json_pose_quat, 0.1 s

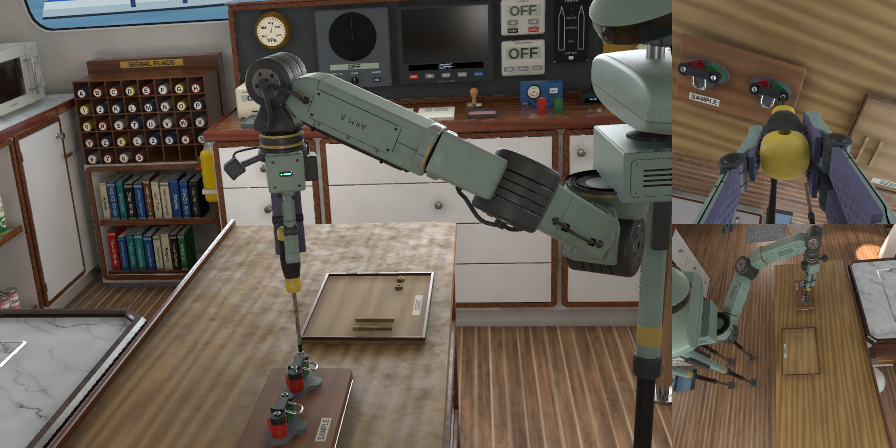R 729 187 245, 0 0 -100, 16 -99 0, 31. Base. Camera 584 1419 685, 6 -95 -31, -100 -4 -7
{"arm": {"position": [0.729, 0.187, 0.245], "rotation": [0.002, -0.997, -0.080, -0.002], "gripper": 0.031}, "base": [0.000, 0.000, 0.000]}

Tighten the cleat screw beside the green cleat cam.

{"arm": {"position": [0.728, 0.187, 0.242], "rotation": [0.003, -0.983, 0.185, 0.003], "gripper": 0.000}}
